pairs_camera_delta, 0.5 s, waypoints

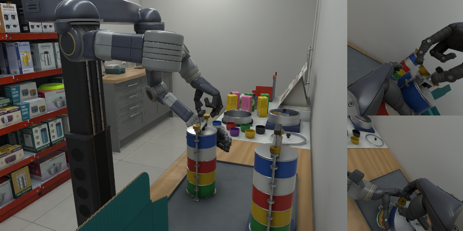R 119 -9 1018, -4 96 28, 100 3 2, 29, tips 14 25 125, 24 69 126, 7 69 125, -10 40 66, -21 39 59. L 119 86 997, -39 28 -88, -92 -9 38, 96, tips 15 23 117, 21 -117 118, 4 -118 119, -12 -118 115, -28 -114 95. Base. Camera 575, -2 -96 -29

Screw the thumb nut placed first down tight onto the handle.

R: position x=+0 y=+5 z=+1 rotation rx=-0.3 ry=-31.3 rz=-9.4 grip=-11 thumb thumb_x=+1 thumb_y=+6 thumb_z=+0 index index_x=+0 index_y=-6 index_z=+0 middle middle_x=+0 middle_y=-5 middle_z=+0 ring ring_x=+0 ring_y=+0 ring_z=+0 little little_x=+0 little_y=+0 little_z=+0 | L: position x=-1 y=+1 z=-1 rotation rx=+0.0 ry=-0.1 rz=+0.0 thumb thumb_x=+0 thumb_y=+0 thumb_z=+0 index index_x=+0 index_y=-1 index_z=+0 middle middle_x=+0 middle_y=+0 middle_z=+0 little little_x=+0 little_y=+0 little_z=+0 | base forward=+0 left=+0 turn_left=+0.0
